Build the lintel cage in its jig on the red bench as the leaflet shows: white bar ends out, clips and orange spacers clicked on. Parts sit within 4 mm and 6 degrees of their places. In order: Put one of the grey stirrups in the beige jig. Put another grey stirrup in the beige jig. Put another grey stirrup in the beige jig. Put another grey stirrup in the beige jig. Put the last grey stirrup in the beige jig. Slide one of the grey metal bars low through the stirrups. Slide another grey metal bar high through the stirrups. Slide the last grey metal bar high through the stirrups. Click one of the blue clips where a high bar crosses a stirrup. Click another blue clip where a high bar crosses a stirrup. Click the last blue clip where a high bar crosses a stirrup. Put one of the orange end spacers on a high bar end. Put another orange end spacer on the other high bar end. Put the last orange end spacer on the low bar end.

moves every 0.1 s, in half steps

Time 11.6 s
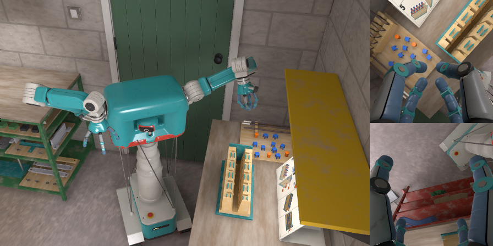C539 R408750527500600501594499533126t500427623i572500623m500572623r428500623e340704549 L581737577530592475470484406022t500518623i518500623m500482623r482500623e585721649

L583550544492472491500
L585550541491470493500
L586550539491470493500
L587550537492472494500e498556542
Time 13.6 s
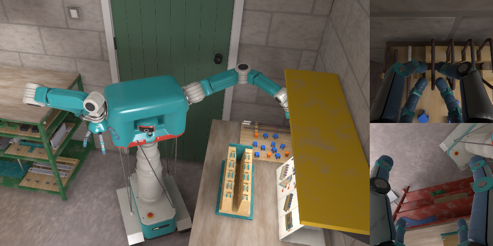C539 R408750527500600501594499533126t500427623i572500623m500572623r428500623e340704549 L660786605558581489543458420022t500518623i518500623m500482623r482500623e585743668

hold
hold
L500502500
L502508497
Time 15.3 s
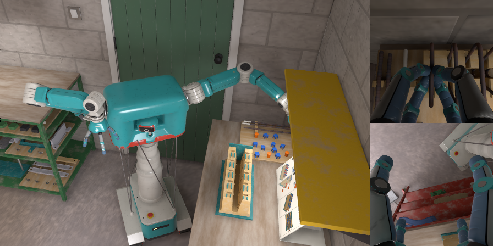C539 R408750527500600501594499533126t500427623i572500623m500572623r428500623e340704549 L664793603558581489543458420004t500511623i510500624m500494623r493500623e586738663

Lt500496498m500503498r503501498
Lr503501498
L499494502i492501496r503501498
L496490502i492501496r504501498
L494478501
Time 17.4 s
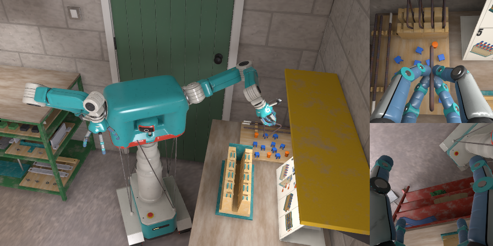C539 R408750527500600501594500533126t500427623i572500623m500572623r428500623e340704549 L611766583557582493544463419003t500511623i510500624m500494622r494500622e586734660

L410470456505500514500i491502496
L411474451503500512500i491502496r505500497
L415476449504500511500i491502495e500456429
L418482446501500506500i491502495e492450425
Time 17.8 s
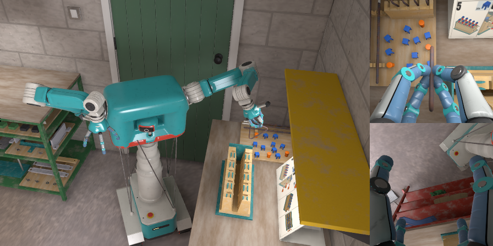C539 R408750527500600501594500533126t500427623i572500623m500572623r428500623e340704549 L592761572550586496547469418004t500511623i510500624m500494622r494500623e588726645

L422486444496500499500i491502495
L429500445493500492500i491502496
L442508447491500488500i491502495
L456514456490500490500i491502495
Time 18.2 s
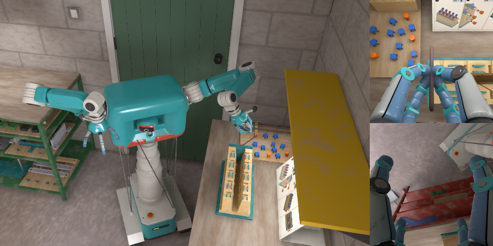C539 R408750527500600501594499533126t500427623i572500623m500572623r428500623e340703549 L577762560556583492545462419004t500511623i510500624m500494622r494500622e585718629

L467516464493500492500i491502495
L479516478i491502496
L489516489498500499500i491502496
L495512496i491503496m500505498
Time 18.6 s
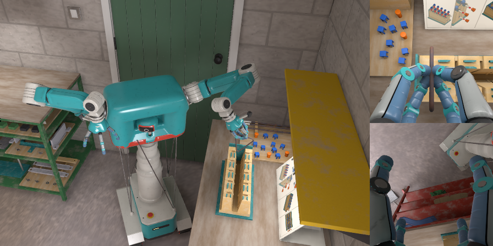C539 R408750527500600501594499533126t500427623i572500623m500572623r428500623e340703549 L573766555558581490544459420004t500511623i510500624m500494622r494500622e583717621

L500506500i491502495
L499502502i491502495
Li491502495m500506497
Li491503496
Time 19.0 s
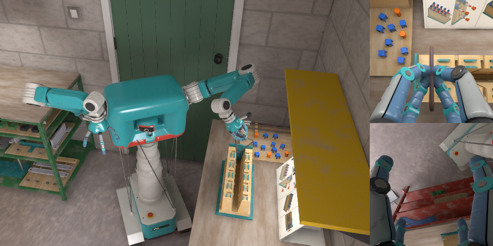C539 R408750527500600501594499533126t500427623i572500623m500572623r428500623e340703549 L573767555558581490544459420003t500511623i510500624m500494622r494500622e584717620

Li491503496
Li491503496
L499502502i491503495e497496500
L496510505i491503495e497496500
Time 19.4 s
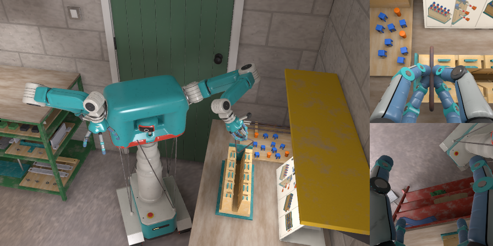C539 R408750527500600501594499533126t500427623i572500623m500572623r428500623e340704549 L573768555558581490544459420003t500511623i510500624m500494622r494500622e583717620

L494510505500502500500i491503495
L495508504i492503496m500505497
L495514504i492503496
L495522504i492503496
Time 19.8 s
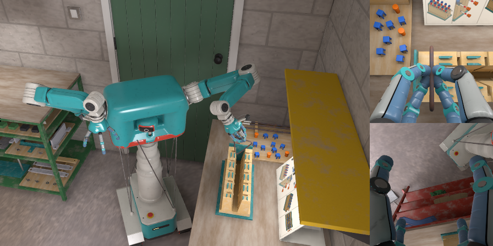C539 R408750527500600501594499533126t500427623i572500623m500572623r428500623e340704549 L572771556558581489544459420003t500511623i510500624m500494622r494500622e583717620

L498540503500502500500i492503496
L499556502i492503496
L499560502i492503496
L499554502t500496498i494502497m500504498r504500498
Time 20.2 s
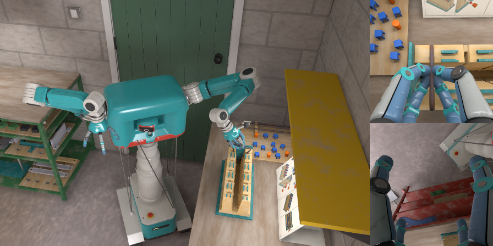C539 R408750527500600501594499533126t500427623i572500623m500572623r428500623e340704549 L572784556558581489543459420003t500511623i510500624m500494622r494500622e585721617

L499538502t500498499i498501499m500501499r501500499
L499522502t500501500i501500500m500499500r499500500
L502508501t500502500i502500500m500497500r497500500
L507500501t500504500i503500500m500496500r496500500
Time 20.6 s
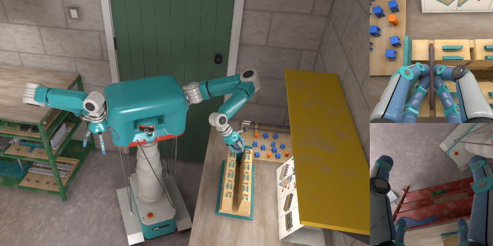C539 R408750527500600501594499533126t500427623i572500623m500572623r428500623e340704549 L572788556558581489543459420007t500513623i512500624m500493622r492500622e585723615

L507496501t500504500i504500500m500495500r495500500
L504494501t500506500i506500500m500492501r492500501
Lt500502500i504500500r493500501
Lm500495501
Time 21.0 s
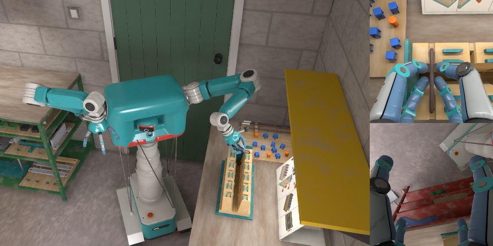C539 R408750527500600501594499533126t500427623i572500623m500572623r428500623e340704549 L573788556557581489543459420019t500518623i517500624m500485623r485500623e586723616

Li500500499
hold
L499496502
L495486504r497500500
L492472504t500501500i501500500m500498500r496500500
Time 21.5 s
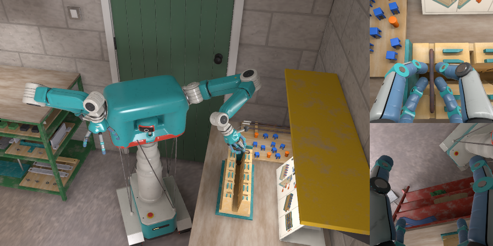C539 R408750527500600501594499533126t500427623i572500623m500572623r428500623e340704549 L573787556557581489543459420020t500517623i516500623m500484623r484500623e585723616

L500456510r498500500e495482519
L515448517m500499500
L541446529500500497500r501500500
L568452540
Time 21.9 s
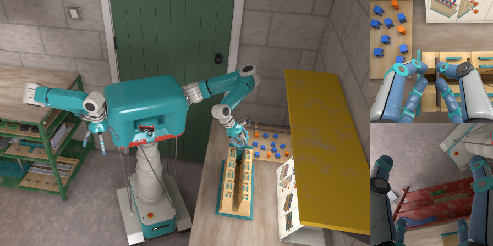C539 R408750527500600501594499533126t500427623i572500623m500572623r428500623e340704549 L577777560558581489543458420022t500518623i517500623m500482623r482500623e586721625

L584464545498500496500
L592476548
L596494549501498496500
L599510549
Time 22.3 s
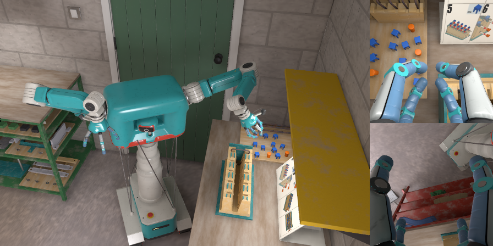C539 R408750527500600501594499533126t500427623i572500623m500572623r428500623e340704549 L596772570560579489542457420022t500518623i517500623m500482623r483500623e588728644

L597520548500500497500
L596522546
L594522548500500497500
L594520548
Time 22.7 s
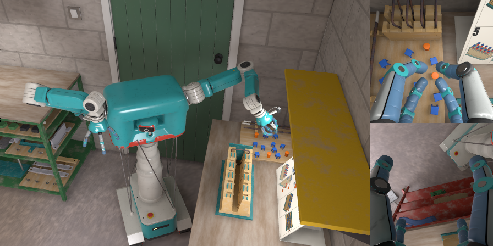C539 R408750527500600501594499533126t500427623i572500623m500572623r428500623e340704549 L618777580561578489541456420022t500518623i517500623m500482623r483500623e587734659

L596514546e491522538
L597508548500500500500e492520529
L594498548500500503500e494512521
L593492547501500506500e497504510
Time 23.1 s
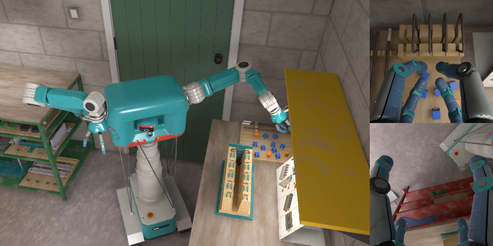C539 R408750527500600501594499533126t500427623i572500623m500572623r428500623e340704549 L640779591560579489542457420022t500518623i517500623m500482623r483500623e585738665

L580500534501500506500e502498494
L567514521
L544520509500500500500
L526518502
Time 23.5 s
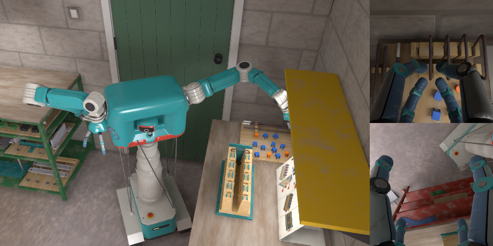C539 R408750527500600501594499533126t500427623i572500623m500572623r428500623e340704549 L655782596558581489543459420022t500518623i517500623m500482623r483500623e586737663

L510510500
hold
hold
hold
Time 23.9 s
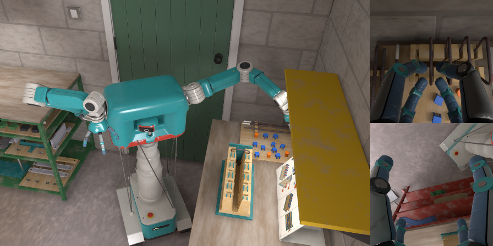C539 R408750527500600501594499533126t500427623i572500623m500572623r428500623e340704549 L656784595558581489543458420022t500518623i517500623m500482623r483500623e586737662

L507506501
L513516500
L518526499
L522530497t500495500i496500500m500504500r504500500
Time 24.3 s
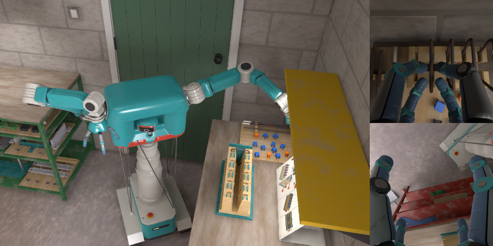C539 R408750527500600501594499533126t500427623i572500623m500572623r428500623e340704549 L659788595558581489543458420022t500518623i517500623m500483623r483500623e587736660

L521528499t500494500m500505500
L514520498499500502500t500494500i495500500m500505500r505500500
L507510501t500494500i495500500m500505500r505500500
Lt500494500i495500500m500505500r505500500
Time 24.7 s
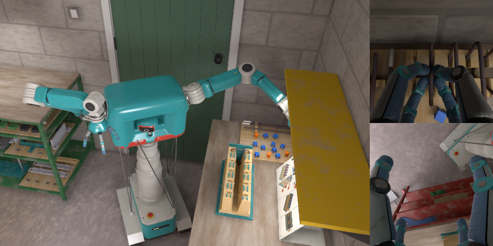C539 R408750527500600501594499533126t500427623i572500623m500572623r428500623e340704549 L662793595558581489543458420009t500511624i512500623m500488623r488500623e588736657

Lt500500499i499500500m500505500r505500500
Lt500501499m500506500r505500500
Li500500499m500506499r505500500
Lm500506499r506500499
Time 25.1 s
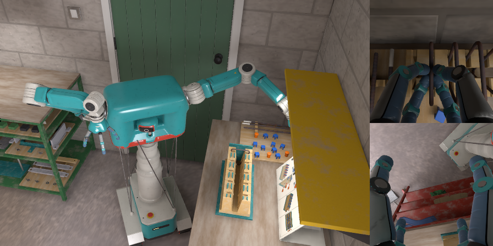C539 R408750527500600501594499533126t500427623i572500623m500572623r428500623e340704549 L662793595557581489544458420006t500512624i513500623m500493624r492500624e588736657

Lt500496498i494500497m500504497r504500497
Lt500493497i491500496m500506496r506500496
Lt500495498i493500497m500504497r503500497
hold
Li495500498
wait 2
L498496499
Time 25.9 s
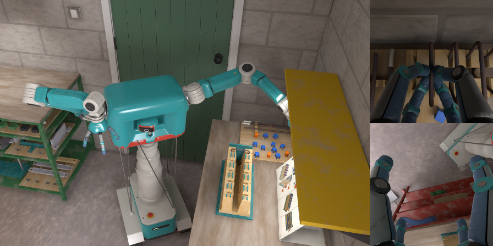C539 R408750527500600501594499533126t500427623i572500623m500572623r428500623e340704549 L662793595558581489543458420004t500511623i511500623m500494623r494500622e588736657

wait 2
Li494501497m501504498r504501498
Li494501497m501504498r504501498
Li493501497r504501498
L499492502t500495498i494501498m501504498r504501498
L496482502i494501498m501504498r504501498
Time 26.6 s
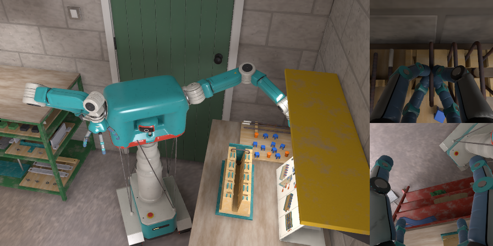C539 R408750527500600501594499533126t500427623i572500623m500572623r428500623e340704549 L662792594558581489543458420003t500511623i511500623m500494623r494500623e588736657

L493470502i494501497m501505497r504501498
L488460503t500495497i493501497m501505497r504501498
L484450505i493501497m501505497r504501498
L481448508502500497500i493501497m501504498r504501498
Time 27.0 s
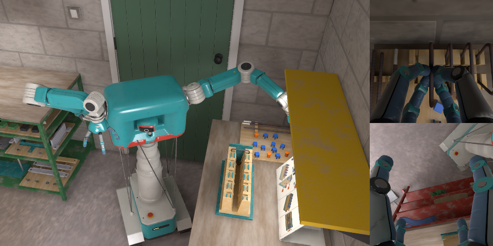C539 R408750527500600501594499533126t500427623i572500623m500572623r428500623e340704549 L660784595558581489543458420003t500510623i511500623m500494623r494500622e587736660

L479454511506500495500i493502497m501504498r504502498
L472464514513500490500i493502497m501504498r504502498
L467478513521500483500i493502497m501504498r504502498
L461488508523500480500i493502497m500506497r505500497
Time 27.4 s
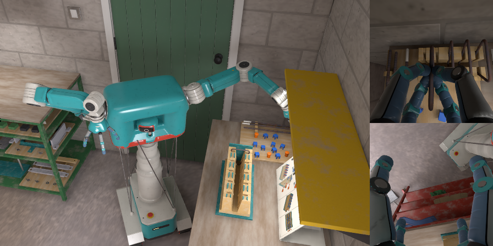C539 R408750527500600501594499533126t500427623i572500623m500572623r428500623e340704549 L654777598564577497540463416003t500510623i511500623m500494623r494500622e586736664

L452494496519500482500i493502497
L443492482509500489500i493502497e504506495
L436486468496500499500i493502496
L430478456486500505500i493502497
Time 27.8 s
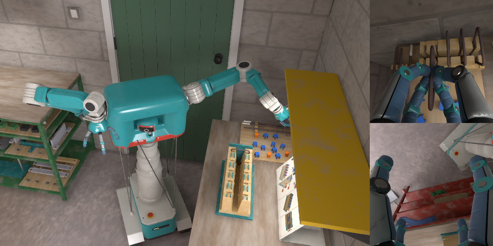C539 R408750527500600501594499533126t500427623i572500623m500572623r428500623e340704549 L642775594571571501537465414003t500510623i511500623m500494623r494500622e586737664

L423474446484500508500i493502497
L418472439484500508500i493502497
L417470438484500508500i493502496
L415470437484502508500i493502496
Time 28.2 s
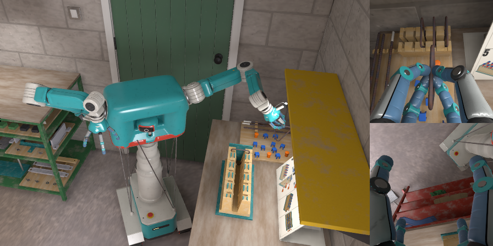C539 R408750527500600501594500533126t500427623i572500623m500572623r428500623e340704549 L624769581567574492539457419003t500510623i511500623m500494623r494500622e587734658

L415470437484502508500i493502497
L417470438484500508500i493502497
L417470438484500508500i493502497
L415470437485502506500i493502496e497464442
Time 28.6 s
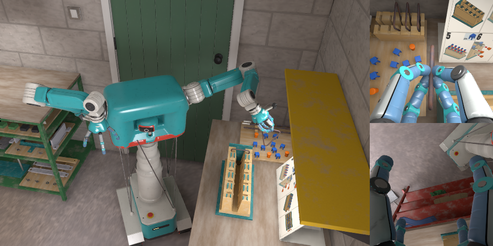C539 R408750527500600501594500533126t500427623i572500623m500572623r428500623e340704549 L605763566562576482541449424003t500510623i511500623m500494623r494500622e588728646

L415474437485502506500i493502497
L415478437488500506500i493502497
L415484439498500506500i493502497
L418490439509500505500i493502496
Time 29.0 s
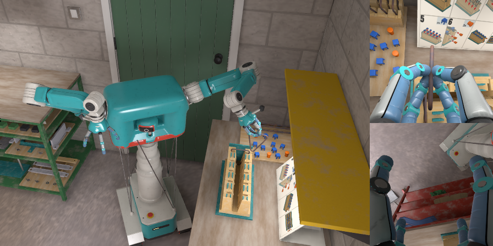C539 R408750527500600501594500533126t500427623i572500623m500572623r428500623e340704549 L586759552559577477543446428003t500510623i511500623m500494623r494500622e586719630

L424498444518500503500i493502496
L436506453520502503500i493502497e463470411
L450514464517502501500i493502497
L463516476510500500500i493502497
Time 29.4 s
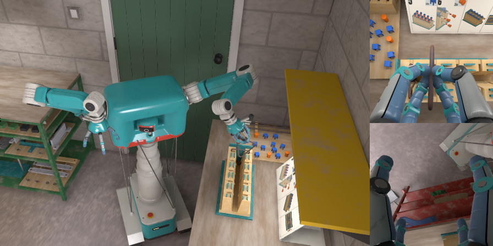C539 R408750527500600501594499533126t500427623i572500623m500572623r428500623e340704549 L572761541558581487543457421003t500510623i511500623m500494623r493500622e578713610

L478518486i493502496
L488512493i493502497
L496508499i493502497
L499504502i493502497
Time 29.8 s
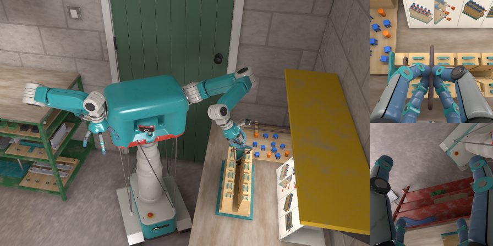C539 R408750527500600501594499533126t500427623i572500623m500572623r428500623e340704549 L568764539557581489543458420003t500510623i511500623m500494623r494500622e577714606

Li493502496
Li493502496m500505497
Li493502496m500506496
Li493502497
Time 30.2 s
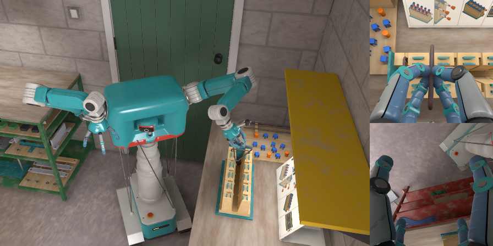C539 R408750527500600501594499533126t500427623i572500623m500572623r428500623e340704549 L568765539557581489543458420003t500510623i511500623m500494623r494500622e577714606

L499502502i493502497
L499508502500498500500i493503497m500505498
L499512502i493502496m500506497
L499512502500498500500i493502497
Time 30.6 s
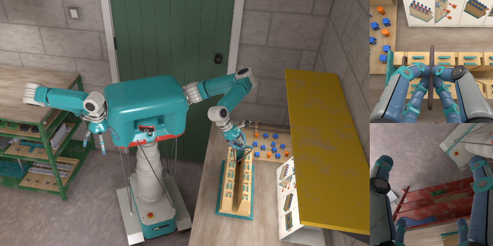C539 R408750527500600501594499533126t500427623i572500623m500572623r428500623e340704549 L568767539557581489544458420003t500510623i511500623m500494623r494500622e577715605

L499516502500496500500i493502496
L499524502i493502496
L499538502500498500500i493502496
L500552503i493503497m500505497
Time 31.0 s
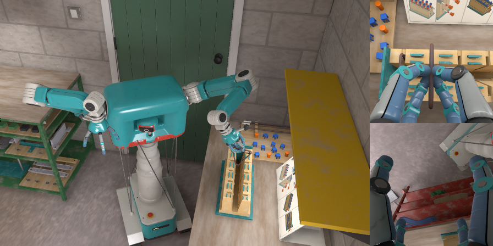C539 R408750527500600501594499533126t500427623i572500623m500572623r428500623e340704549 L568773539558581491546458421003t500510623i511500623m500494623r494500622e578717603

L500558503i493502497m500506497
L499558502i493502497e501518483
L499546502t500498499i496501498m500503498r503500498
L499530502t500499500i500500499m500499500r499500500
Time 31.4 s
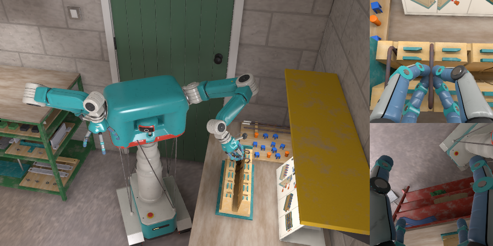C539 R408750527500600501594499533126t500427623i572500623m500572623r428500623e340704549 L568786539558581491546458421003t500511623i511500623m500494623r494500622e578721600

L500516503500500500500t500501500i502500500m500498500r498500500
L504502501t500503500i503500500m500497500r497500500
Lt500504500i504500500m500496500r496500500
L504494501t500506500i505500500m500491500r492500501
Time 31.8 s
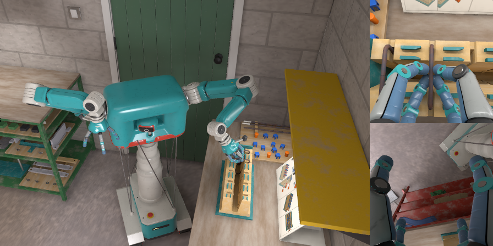C539 R408750527500600501594499533126t500427623i572500623m500572623r428500623e340704549 L569788539558581491546458421009t500513623i514500623m500491623r491500622e579722600

Lt500504500
Lt500502500i501500500m500494500r495500501
Lm500495501
Lm500495501r497500500
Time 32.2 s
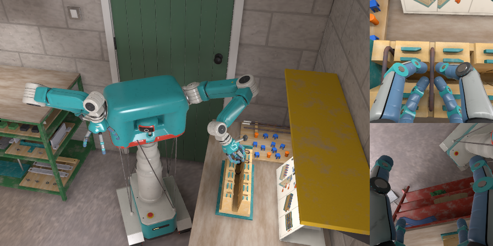C539 R408750527500600501594499533126t500427623i572500623m500572623r428500623e340704549 L569787539558581491546458421018t500517623i517500623m500486622r485500623e579722600

L499498502m500494501
L499492502m500494502
L493482502m500494502r497500501
L493466509i501500501m500494502
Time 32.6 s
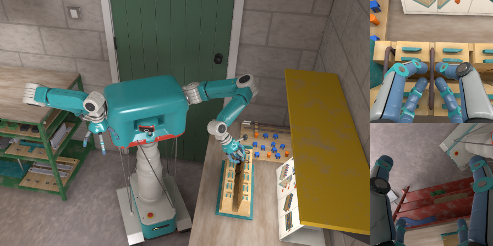C539 R408750527500600501594499533126t500427623i572500623m500572623r428500623e340704549 L569786539558581491546459421022t500517623i517500623m500482623r483500623e579721600

L498452519m500499500
L511448534t500501500i501500500m500502499
L531450554
L550458566m500502500
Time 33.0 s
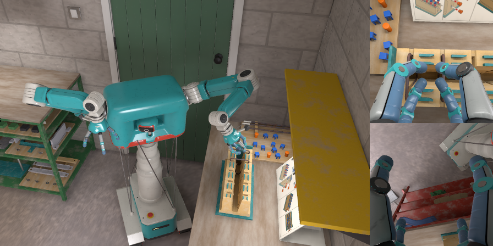C539 R408750527500600501594499533126t500427623i572500623m500572623r428500623e340704549 L572776547558581491546458421023t500518623i517500623m500481623r482500623e581718610

L565468570
L575482566500502500500
L584498558
L589510551
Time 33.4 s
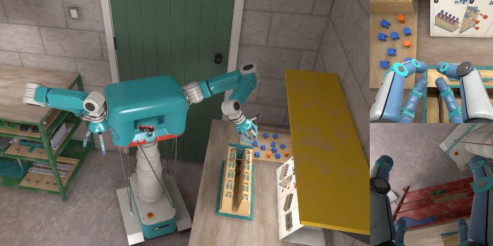C539 R408750527500600501594499533126t500427623i572500623m500572623r428500623e340704549 L588772561558581490545458421023t500518623i518500623m500482623r482500623e588723632

L593516547
L593514544
L594510545
L594508542500502500500
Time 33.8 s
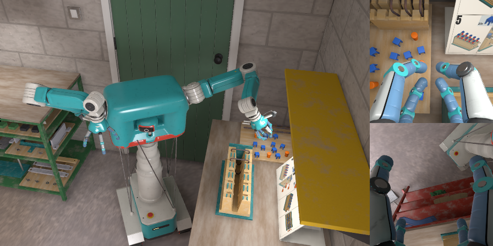C539 R408750527500600501594499533126t500427623i572500623m500572623r428500623e340704549 L609776571557581490545458421023t500518623i518500623m500482623r482500623e589730648

L595504541
L595502541
L597500542
L597500542501502498500
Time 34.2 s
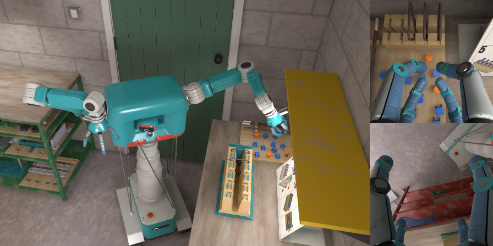C539 R408750527500600501594499533126t500427623i572500623m500572623r428500623e340704549 L631777580557581490544459421023t500518623i518500623m500482623r482500623e587733657

L592502541
L585508533
L573520524
L554526512
